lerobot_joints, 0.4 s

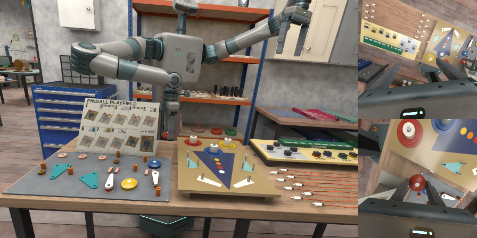R joints 75 52 -99 133 -111 82 3, 422 -236 122, 0 -1 -100, 98 -18 0, 56. L joints 120 35 -98 83 -66 103 -131, 632 230 533, 0 0 -100, 0 -100 0, 128. Torso joints 833. Base. Camera 1130 -598 452, -82 48 -30, 48 87 7
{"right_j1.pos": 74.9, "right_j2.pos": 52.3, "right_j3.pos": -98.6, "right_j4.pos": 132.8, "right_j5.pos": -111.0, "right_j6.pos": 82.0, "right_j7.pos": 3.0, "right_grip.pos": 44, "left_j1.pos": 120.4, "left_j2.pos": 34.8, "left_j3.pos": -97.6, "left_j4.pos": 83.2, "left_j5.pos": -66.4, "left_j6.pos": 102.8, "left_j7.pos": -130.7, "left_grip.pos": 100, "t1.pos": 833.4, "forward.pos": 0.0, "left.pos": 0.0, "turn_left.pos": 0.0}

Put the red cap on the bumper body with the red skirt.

{"right_j1.pos": 74.0, "right_j2.pos": 34.9, "right_j3.pos": -98.1, "right_j4.pos": 132.0, "right_j5.pos": -111.7, "right_j6.pos": 86.1, "right_j7.pos": 18.9, "right_grip.pos": 36, "left_j1.pos": 120.5, "left_j2.pos": 34.9, "left_j3.pos": -97.5, "left_j4.pos": 83.2, "left_j5.pos": -66.4, "left_j6.pos": 102.8, "left_j7.pos": -130.6, "left_grip.pos": 100, "t1.pos": 833.0, "forward.pos": -0.2, "left.pos": -0.1, "turn_left.pos": 0.0}
